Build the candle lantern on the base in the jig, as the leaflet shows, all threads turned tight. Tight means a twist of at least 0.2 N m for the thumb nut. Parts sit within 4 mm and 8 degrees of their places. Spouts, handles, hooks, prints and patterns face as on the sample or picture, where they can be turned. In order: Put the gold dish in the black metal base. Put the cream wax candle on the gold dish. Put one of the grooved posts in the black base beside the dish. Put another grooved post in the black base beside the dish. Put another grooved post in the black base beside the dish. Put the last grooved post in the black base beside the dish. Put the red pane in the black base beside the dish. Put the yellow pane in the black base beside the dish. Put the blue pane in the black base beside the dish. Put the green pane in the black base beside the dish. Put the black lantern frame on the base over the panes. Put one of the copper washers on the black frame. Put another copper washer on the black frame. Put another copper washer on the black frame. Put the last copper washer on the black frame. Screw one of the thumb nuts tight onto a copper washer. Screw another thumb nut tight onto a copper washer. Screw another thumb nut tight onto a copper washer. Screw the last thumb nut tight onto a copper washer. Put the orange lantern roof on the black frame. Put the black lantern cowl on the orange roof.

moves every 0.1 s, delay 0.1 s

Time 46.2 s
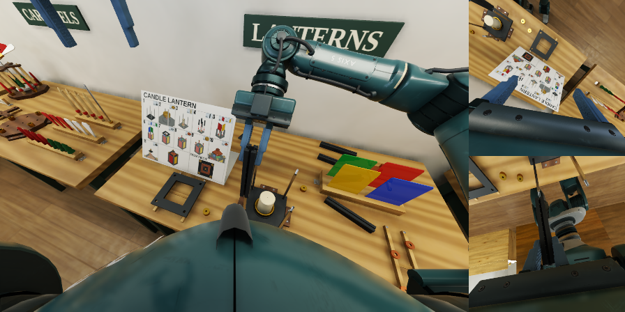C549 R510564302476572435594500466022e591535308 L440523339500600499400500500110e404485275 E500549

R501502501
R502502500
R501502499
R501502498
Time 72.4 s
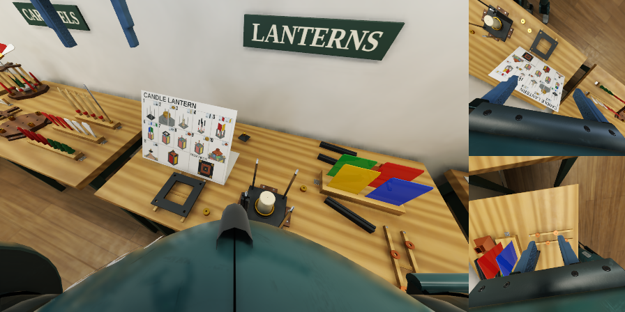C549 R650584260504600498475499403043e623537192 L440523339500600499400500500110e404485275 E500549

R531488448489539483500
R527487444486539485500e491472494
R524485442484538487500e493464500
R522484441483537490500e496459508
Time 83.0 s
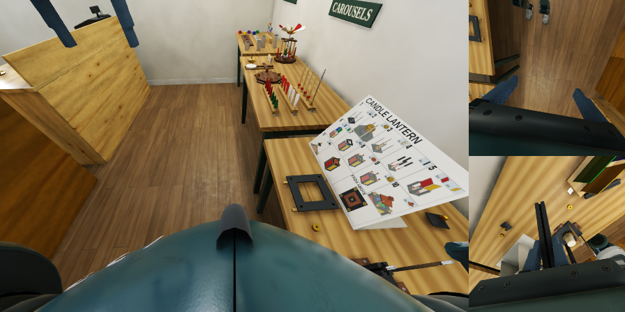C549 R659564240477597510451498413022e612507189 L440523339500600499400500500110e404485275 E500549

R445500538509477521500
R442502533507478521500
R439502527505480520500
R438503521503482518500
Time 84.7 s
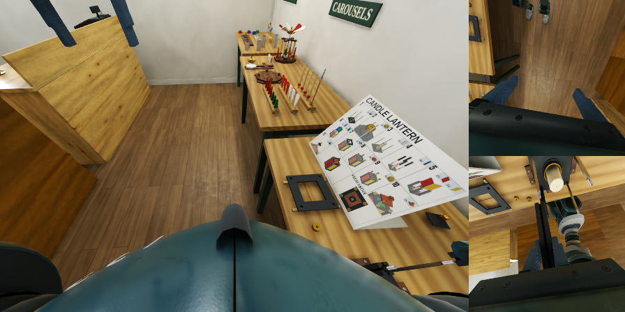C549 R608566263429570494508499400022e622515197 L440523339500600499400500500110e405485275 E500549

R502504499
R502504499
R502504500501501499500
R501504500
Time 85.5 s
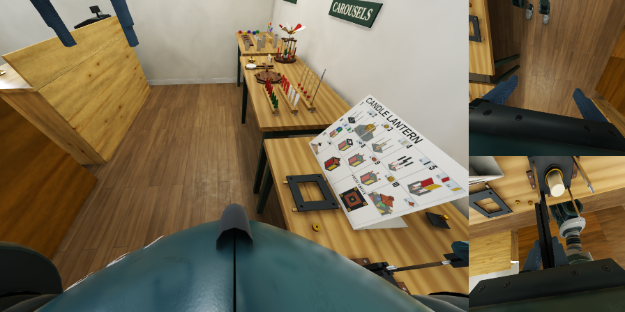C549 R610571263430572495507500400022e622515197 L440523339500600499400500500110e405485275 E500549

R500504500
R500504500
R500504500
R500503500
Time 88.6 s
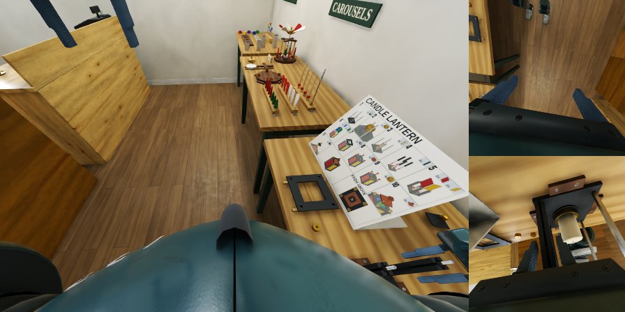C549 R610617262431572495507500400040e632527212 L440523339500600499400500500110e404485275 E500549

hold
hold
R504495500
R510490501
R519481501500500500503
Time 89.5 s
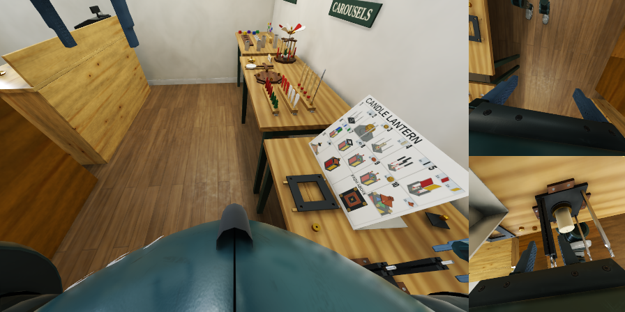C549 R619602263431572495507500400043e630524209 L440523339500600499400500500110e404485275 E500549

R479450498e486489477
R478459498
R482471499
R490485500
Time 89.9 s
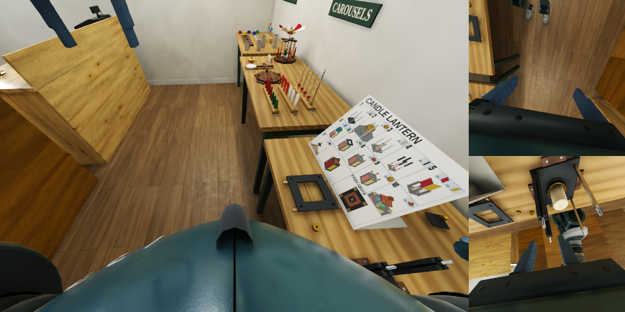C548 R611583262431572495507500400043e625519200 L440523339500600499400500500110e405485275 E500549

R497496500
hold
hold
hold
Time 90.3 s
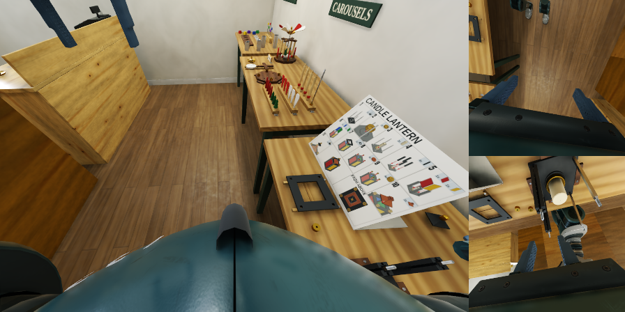C549 R610581262430572495507500400043e624517198 L440523339500600499400500500110e404485275 E500549

B494500500
B484499500
B472498500
B461498500
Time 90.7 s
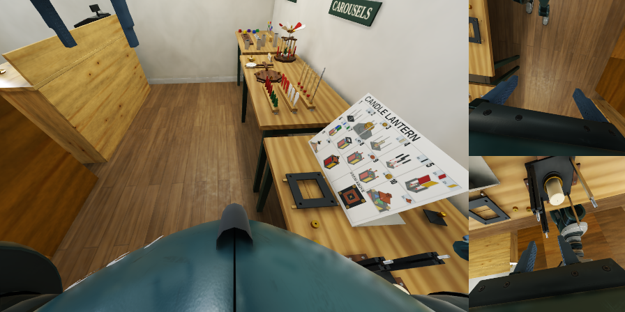C549 R610581262430572495507500400043e624517199 L440524339500600499400500500110e404485276 E500549

B451497500
B444497500
B440497499
B437496499
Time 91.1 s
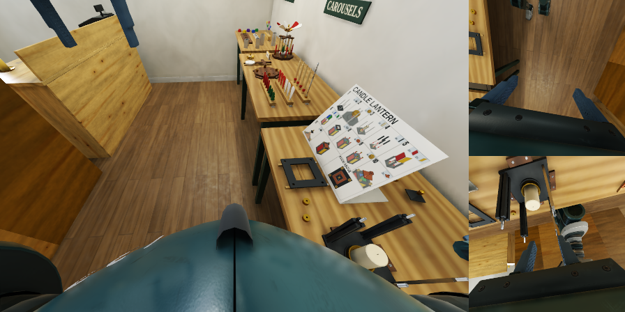C549 R610581262430572495507500400043e624518202 L440523339500600499400500500110e404485278 E500549

B436496500
B437496500
B441497500
B447497500
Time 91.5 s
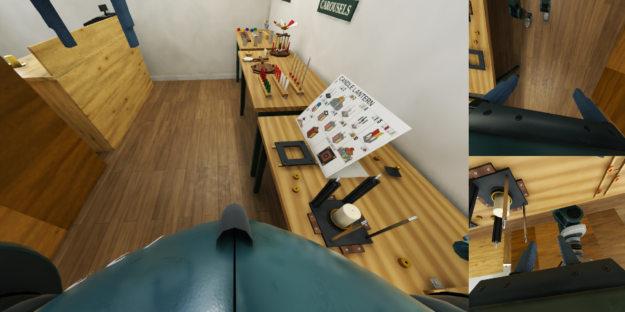C548 R610581262430572495507500400043e624518202 L440523339500600500400500500110e404485279 E500549

B455497500
B464498500
B474499500
B485499500
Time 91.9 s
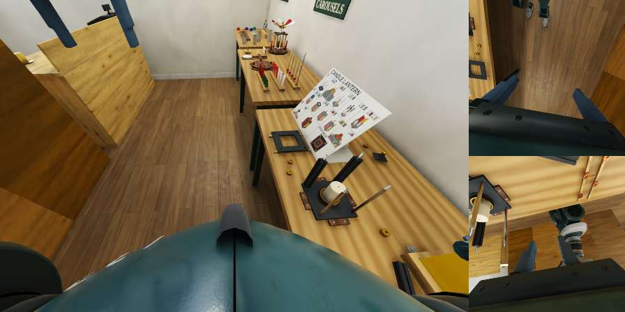C548 R609581263430572495507500400043e624518200 L440523339500600500400500500110e404485277 E500549

hold
hold
hold
hold
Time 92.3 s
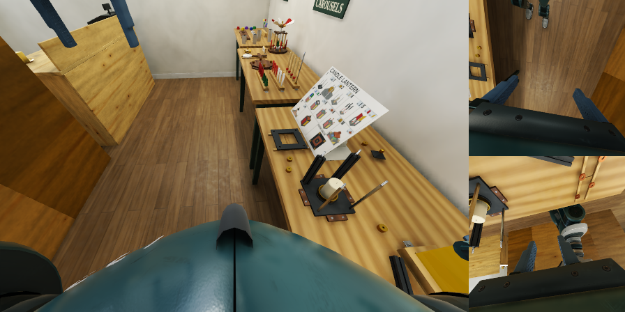C549 R609581262430572495507500400043e624517198 L440523339500600499400500500110e404485274 E500549

hold
hold
hold
hold
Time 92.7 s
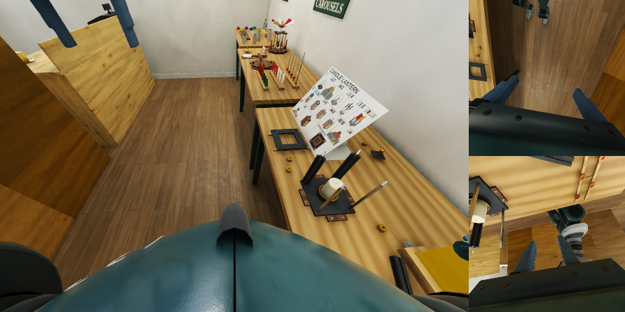C548 R610581262430572495507500400043e624518199 L440523339500600499400500500110e404485275 E500549

hold
R513498497500496497500
R529496494501492492500
R545495490503485486500
R556495487505478481500
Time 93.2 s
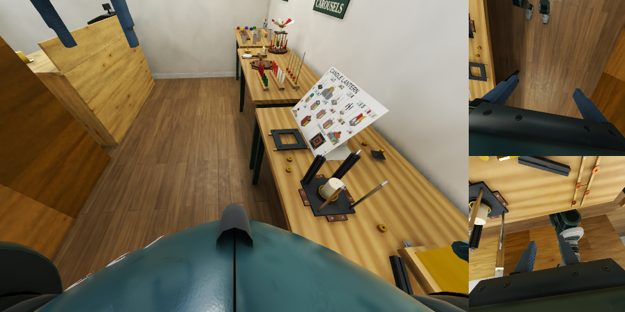C549 R616580261435575492513500401043e624517199 L440523339500600499400500500110e404485275 E500549

R561494488508474477500e501501501
R562493489511471475500e497502494
R561492490514470475500e493502487
R558492492516470476500
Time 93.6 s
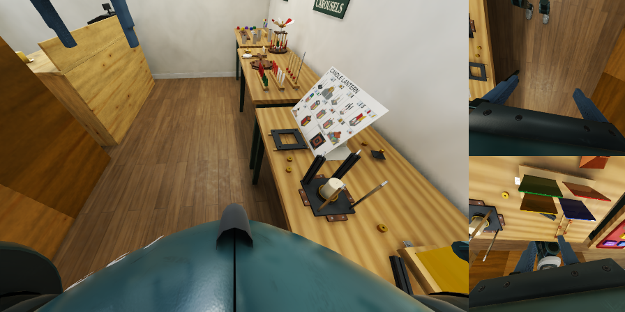C549 R641577256468593483549501413043e624517200 L440523339500600499400500500110e404485275 E500549

R557491495519470479500
R557491496522470481500
R557490496524470484500
R556488496524471486500e498531488
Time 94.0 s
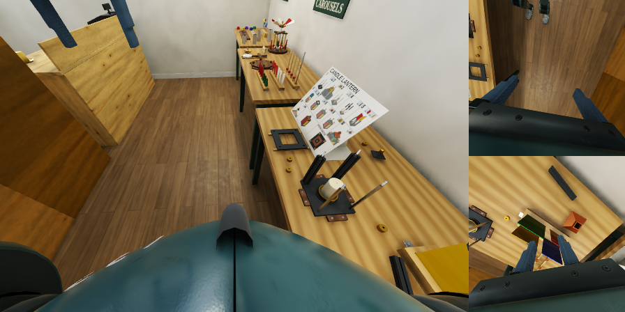C549 R663573253499600499579500439043e620520191 L440523339500600499400500500110e404485275 E500549

R550487496521476490500
R543489496517481494500
R539493497515484496500
R535501497513486497500
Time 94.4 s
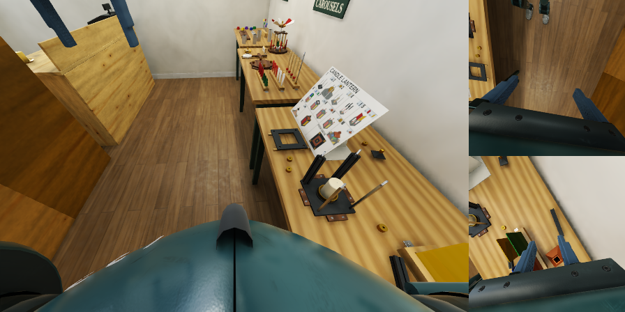C549 R688568251509593536597500477043e622531191 L440523339500600499400500500110e404485275 E500549

R523519498507492498500
R511537499503497499500
R504549499e499522498 Le500500501
R501556499e498524498
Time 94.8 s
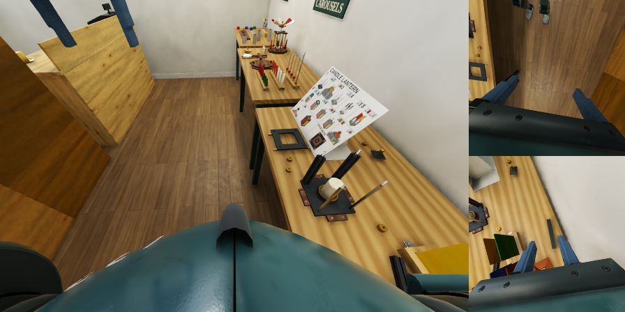C549 R698573250505587548600499490043e626537197 L440523339500600499400500500110e404485275 E500549

R500559500e498525500
R500560499
R500559499
R500557500
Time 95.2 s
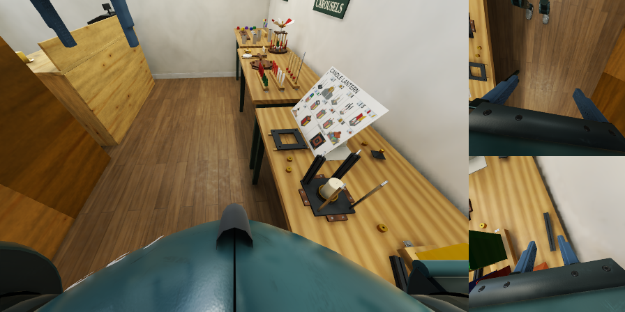C549 R698599249505587549600499491043e626549197 L440523339500600499400500500110e404485275 E500549

R500551500
R500544500e499522511
R500533500
R500522500
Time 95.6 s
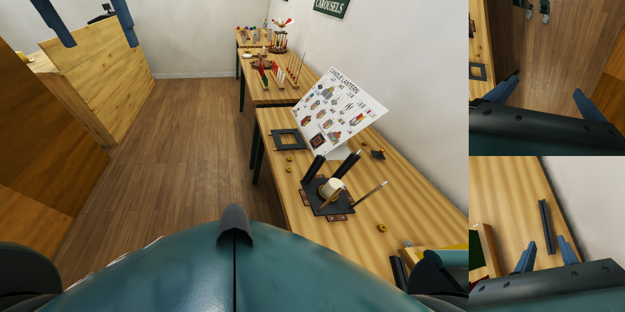C549 R698625249505587549600499491043e626558202 L440523339500600499400500500110e404485275 E500549

R500511500
hold
hold
hold
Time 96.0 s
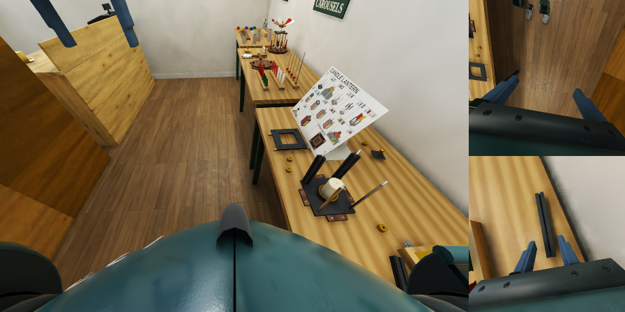C549 R698631249505587549600499491043e626562204 L440523339500600499400500500110e404485275 E500549

R500507499500501500500
R500515498
R500518499500501500500
R500518500
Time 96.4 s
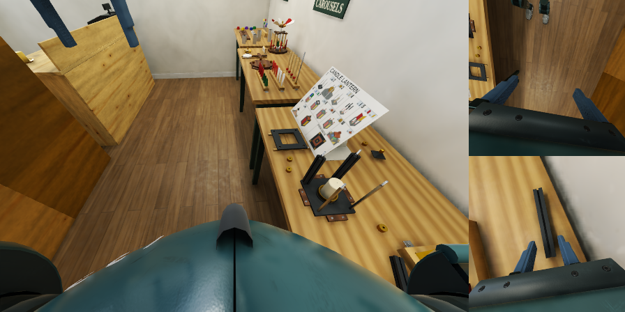C549 R698635249505587548600499490043e626563205 L440523339500600499400500500110e404485275 E500549

R500516500
R500511500
R500506500
R500502499
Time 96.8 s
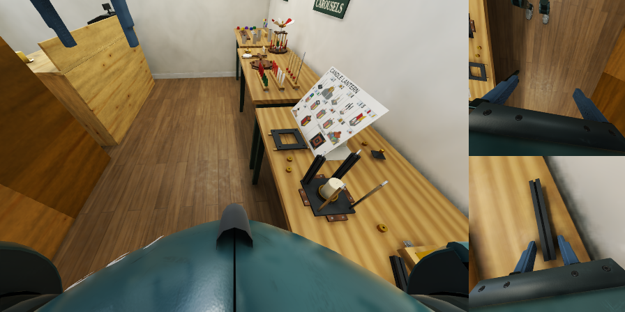C549 R698641249505587548599500490043e626567208 L440523339500600499400500500110e404485275 E500549

hold
hold
R500500500500500500460
R500500500500500500460
R500500500500500500462
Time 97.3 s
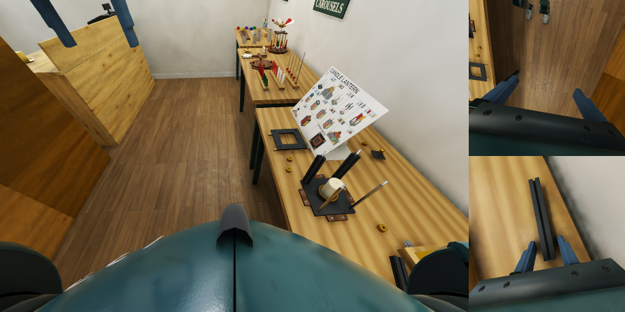C549 R698642249505587548599499490042e626567209 L440523339500600499400500500110e404485275 E500549

hold
hold
hold
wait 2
R499494500
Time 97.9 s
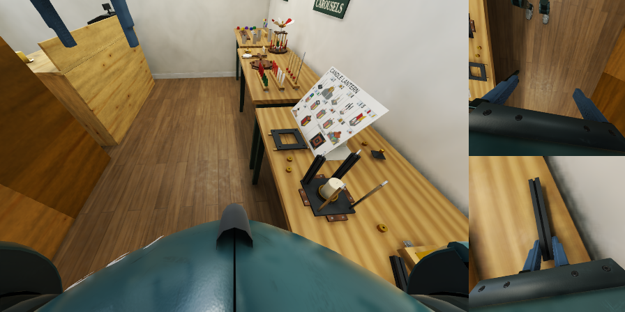C549 R698642249505587548599499490022e626567209 L440523339500600499400500500110e404485275 E500549

R499485500
R499471500
R499459500
R500449500e498477482
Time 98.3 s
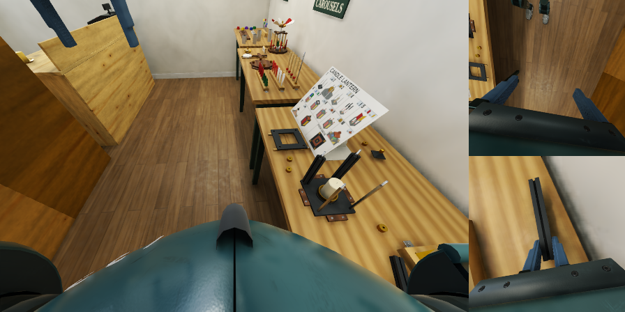C549 R698635249506588548599499490022e626563204 L440523339500600499400500500110e404485275 E500549

R500443500
R500440500
R500440500
R500440501
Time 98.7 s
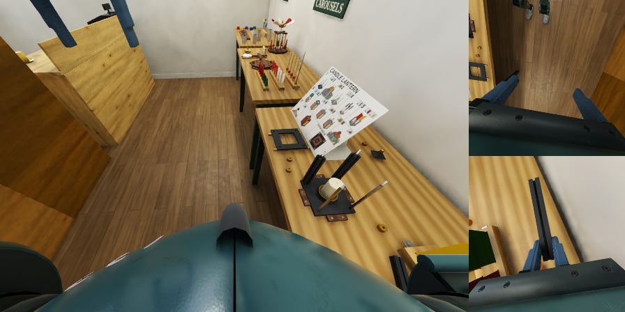C549 R698610248506588548599499489022e625551197 L440523339500600499400500500110e404485275 E500549

R500440501e500480497
R500440500
R500442500
R499448501
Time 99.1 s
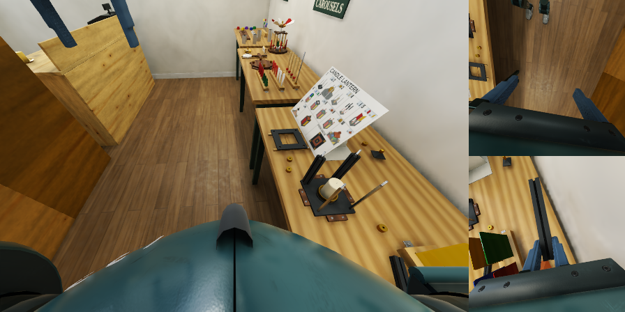C549 R698587249506587548599499489022e625541195 L440523339500600499400500500110e404485275 E500549

R497456503
R485469508
R470481514
R457490520e484502477
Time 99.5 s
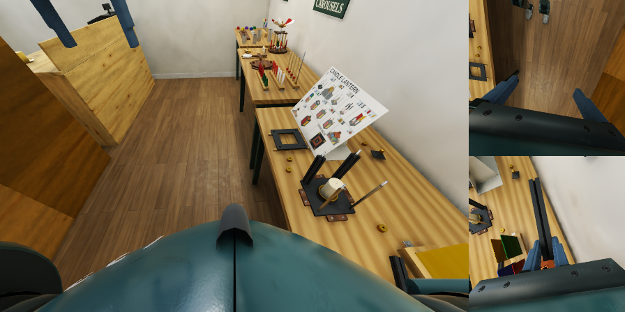C549 R695564250506587548599499489022e625533195 L440523339500600499400500500110e404485275 E500549

R449495524e483505477
R446498526
R445500526
R445501526
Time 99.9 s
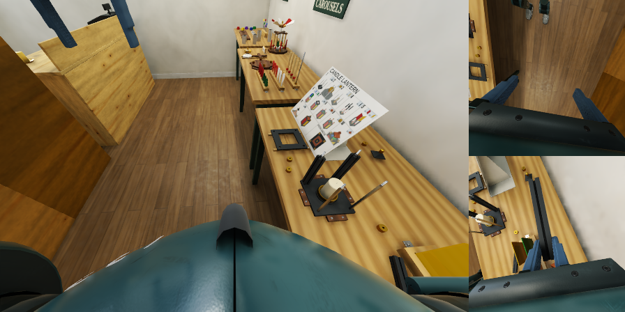C549 R675562260507587548599498489022e617533185 L440523339500600499400500500110e404485275 E500549

R445500526e491499491
R446500526e495500495
R447500526500500501500
R447501525498502501500
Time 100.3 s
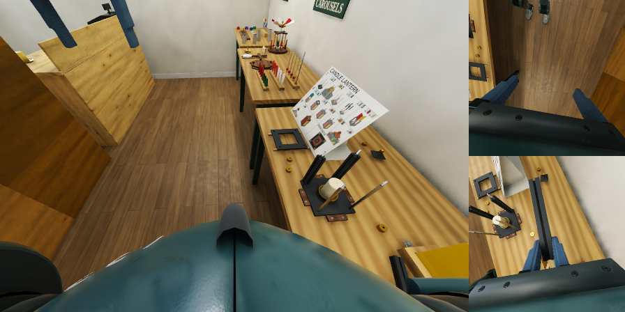C549 R651561272507587549599498489022e613532181 L440523339500600499400500500110e404485275 E500549

R446501525496505501500
R446501524493509502500e517481524
R446501523489513503500
R447502523487516504500
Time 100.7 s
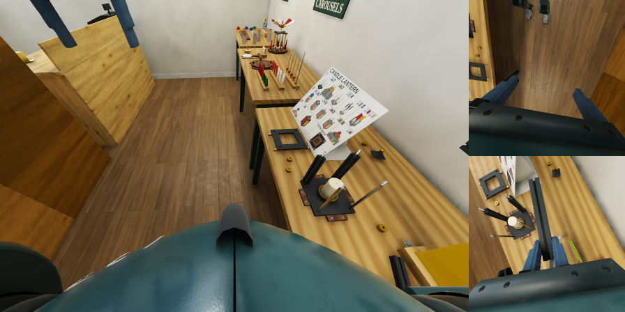C549 R630562282509590544599498483022e617524187 L440523339500600499400500500110e404485275 E500549

R449502521486517506500
R457501517488516506500
R467500513490513505500
R472499512492512505500
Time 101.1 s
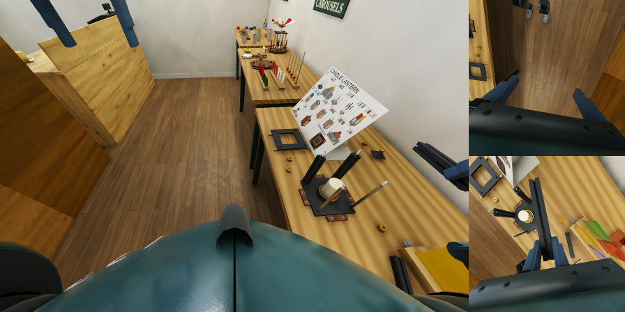C549 R605562292511597520591499459022e631519214 L440523339500600499400500500110e404485275 E500549

R474499511493511505500
R480500508494508504500
R487500505496505503500
R489499504498504503500e498522528
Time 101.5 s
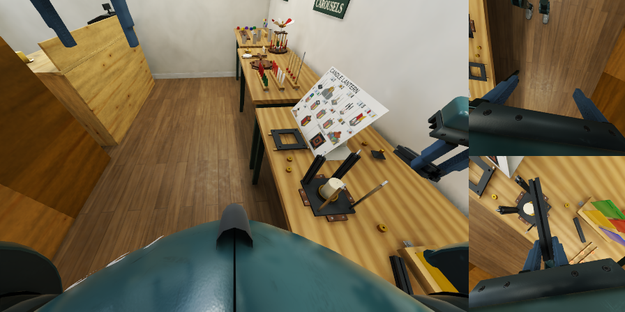C549 R594562297506600507584499445022e637536240 L440523339500600499400500500110e404485275 E500549

R489499504498504502500e498501515 Le500500501
R489500504497505502500e499496513
R489500504497505503500e498498513
R489500504497504503500e498500513
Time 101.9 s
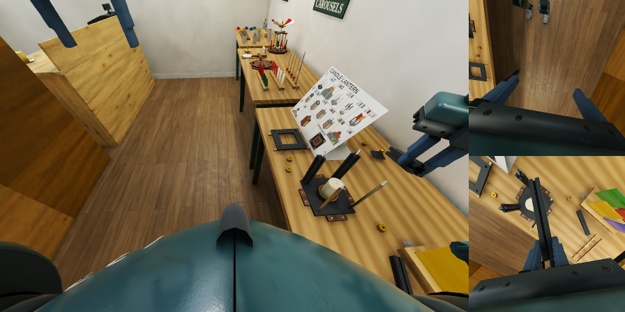C549 R589563299502600503580500439022e636541250 L440523339500600499400500500110e404485275 E500549

R489499504498504503500e498500512
R489499504498504502500e498500512
R489500504497504502500
R482500507495507505500e495502519
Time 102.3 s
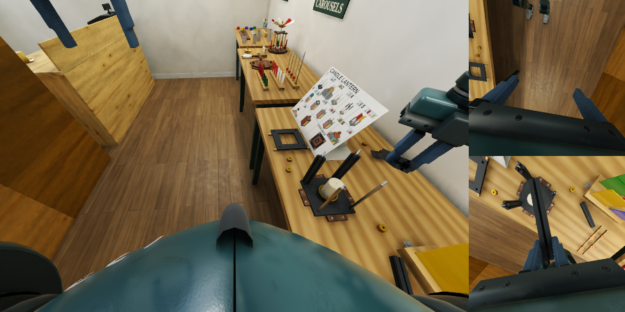C549 R584563300498600498575500434022e635541256 L440523339500600499400500500110e404485275 E500549

R463498514491515511500e489498533
R448495521488522515500e484497541
R441493524487524517500e482502540
R441492525489523518500e482506534
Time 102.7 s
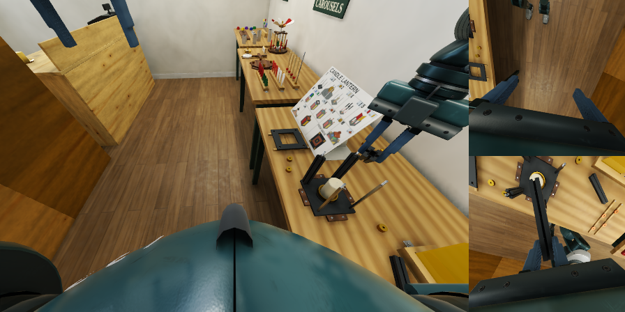C549 R569562306482598487560501420022e630541269 L440523339500600499400500500110e404485275 E500549

R441491525492522518500e482506529
R441490526494522518500
R441490527495521518500
R442490528497519518500
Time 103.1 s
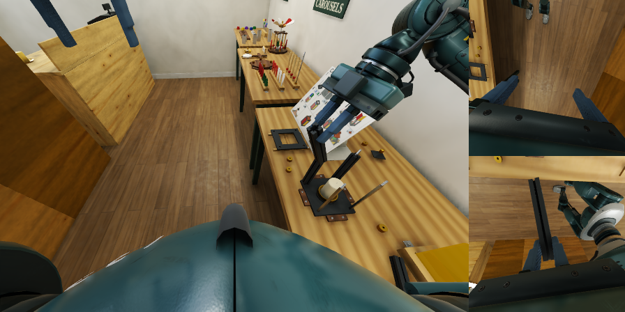C549 R543558318452587486529500404022e622543283 L440523339500600500400500500110e404485275 E500549

R444490528499517516500
R450490525499514513500
R461492520500510509500
R474494514501506506500
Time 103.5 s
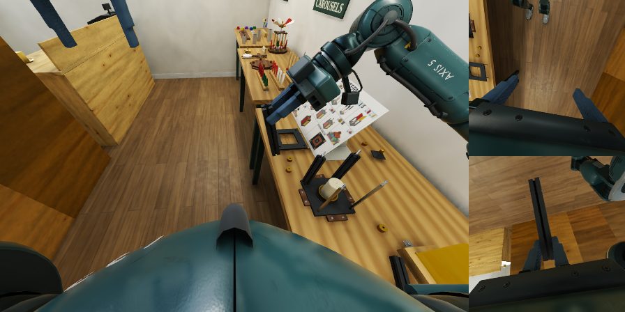C549 R519554329432573497504500400022e612546293 L440523339500600499400500500110e404485275 E500549

R489497507
R498499502
hold
hold
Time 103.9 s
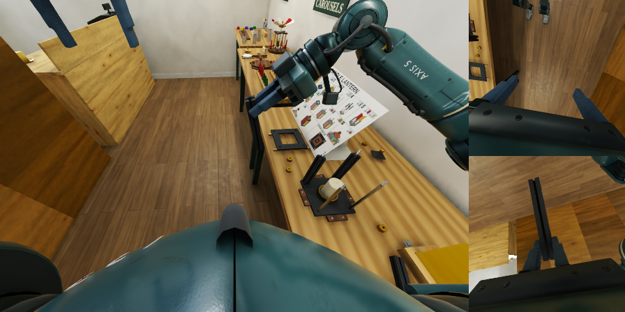C549 R512553333428570501499501400022e609546296 L440523339500600499400500500110e404485275 E500549

B501500499
B502502495
B504504488
B506506481
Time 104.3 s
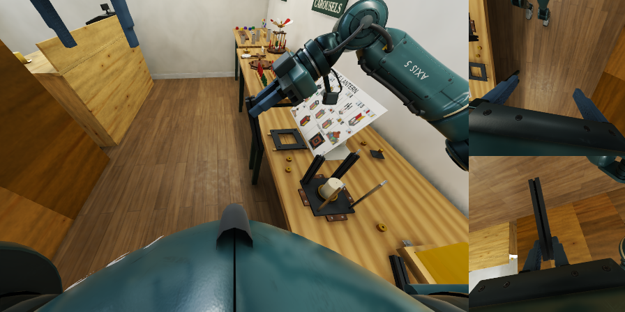C549 R512553333428570501499501400022e609546296 L440523339500600499400500500110e404485274 E500549

B509508474
B511511467
B513513461
B515514455
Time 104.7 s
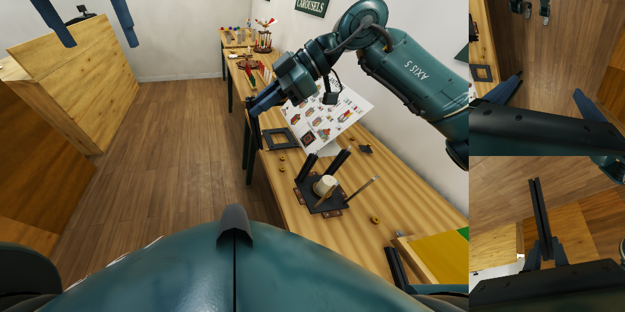C548 R513553333428570501499501400022e609546296 L440523339500600499400500500110e404485275 E500549

B518515449
B520517443
B521519438
B522521434
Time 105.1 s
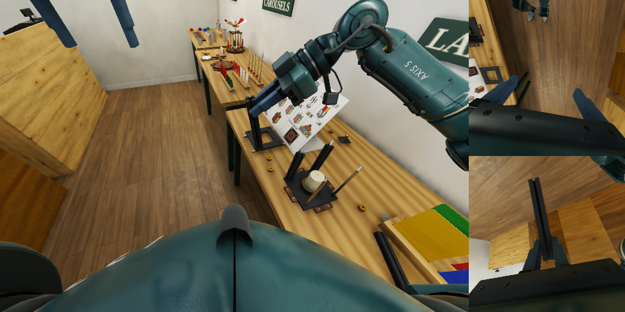C549 R513553333428570501499501400022e608546297 L440523339500600499400500500110e404485271 E500549

B524521430
B526522426
B527523423
B528524421
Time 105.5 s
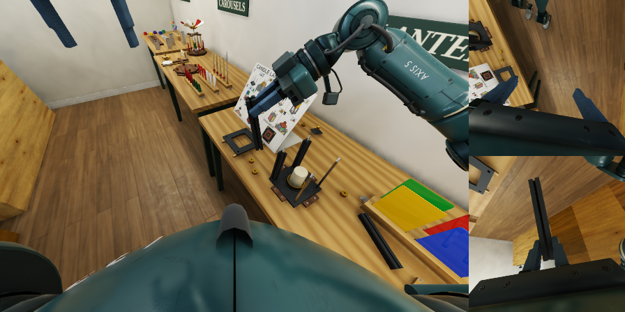C549 R513553333428570501499501400022e608546298 L440523339500600499400500500110e404485271 E500549

B528524419
B528525418
B529525417
B529525417
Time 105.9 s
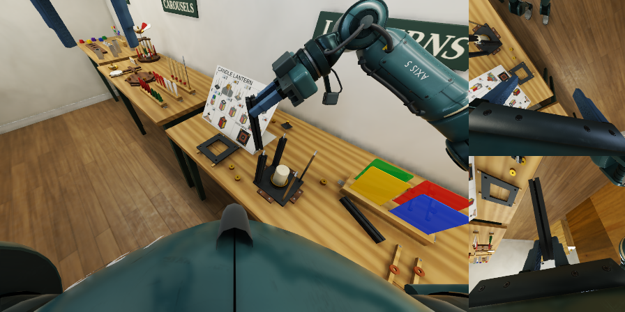C549 R513553333428570501499501400022e608546298 L440523339500600499400500500110e404485271 E500549

B529524418
B528524420
B528524421
B527523423
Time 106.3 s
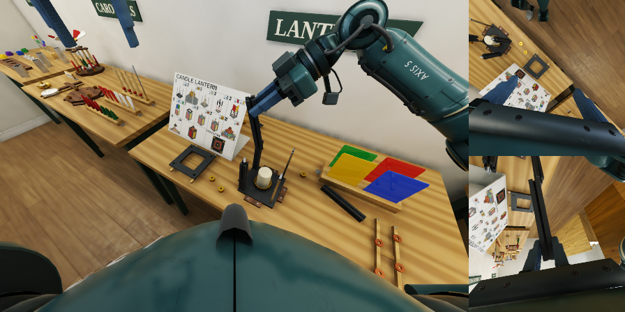C549 R513553333428570501499501400022e609546296 L440523339500600499400500500110e404485275 E500549

B525522427
B524521430
B523520434
B521519438
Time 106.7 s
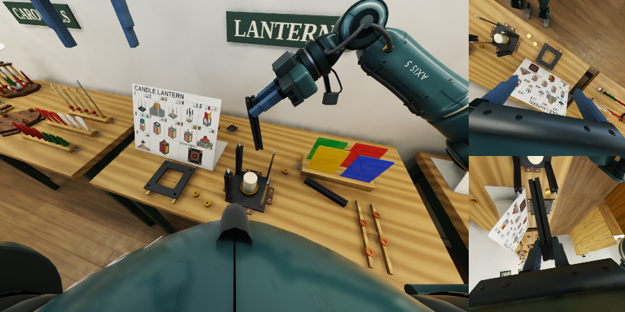C549 R513553333428570501499501400022e609546296 L440523339500600499400500500110e404485275 E500549

B519518443
B518516449
B516514455
B513512460
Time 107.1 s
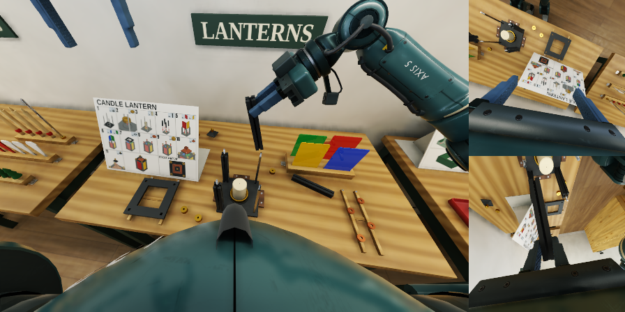C549 R513553333428570501499501400022e609546297 L440523339500600499400500500110e404485273 E500549

B511510467
B509508474
B506507480
B504504487
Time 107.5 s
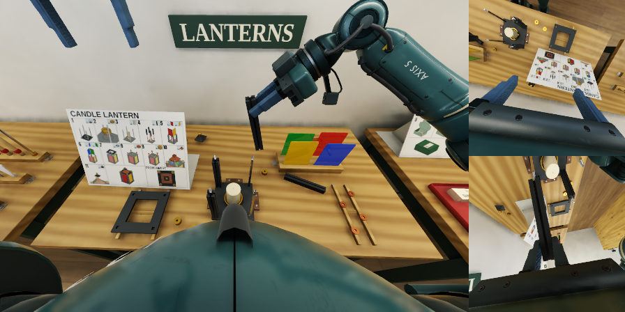C549 R513553333428570501499501400022e609546296 L440523339500600499400500500110e404485274 E500549

hold
hold
hold
hold
